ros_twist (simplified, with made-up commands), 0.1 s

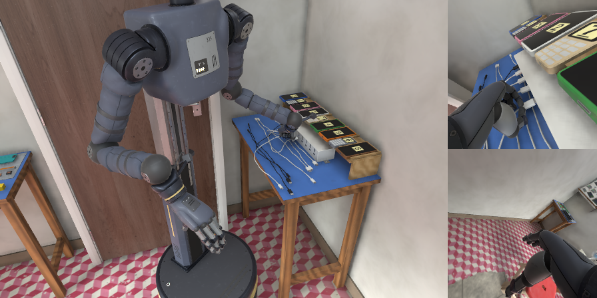R 340 -300 209, 0 0 -100, 99 17 0, 96, tips 15 -12 123, 21 106 124, 4 106 125, -13 107 122, -28 104 102. L 168 540 17, 8 19 -98, 80 -60 -5, 0, tips 17 -42 108, 19 -56 109, 6 -43 74, -10 -40 66, -21 -39 60. Base. Camera 752 -673 830, -55 64 -54, 78 62 -5

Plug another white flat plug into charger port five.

right_twist: {linear: {x: 0.000, y: 0.000, z: 0.000}, angular: {x: 0.00, y: 0.00, z: 0.00}}
right_gripper: {position: 0.096}
right_thumb: {thumb_x: 0.000, thumb_y: 0.000, thumb_z: 0.000}
right_index: {index_x: 0.000, index_y: 0.000, index_z: 0.000}
right_middle: {middle_x: 0.000, middle_y: 0.000, middle_z: 0.000}
right_ring: {ring_x: 0.000, ring_y: 0.000, ring_z: 0.000}
right_little: {little_x: 0.000, little_y: 0.000, little_z: 0.000}
left_twist: {linear: {x: 0.010, y: 0.013, z: 0.000}, angular: {x: 0.00, y: 0.00, z: 0.18}}
left_gripper: {position: 0.000}
left_thumb: {thumb_x: 0.003, thumb_y: -0.022, thumb_z: -0.016}
left_index: {index_x: 0.002, index_y: 0.031, index_z: -0.010}
left_middle: {middle_x: 0.000, middle_y: 0.000, middle_z: 0.000}
left_ring: {ring_x: 0.000, ring_y: 0.000, ring_z: 0.000}
left_little: {little_x: 0.000, little_y: 0.000, little_z: 0.000}
cmd_vel: {linear: {x: 0.000, y: 0.000}, angular: {z: 0.00}}
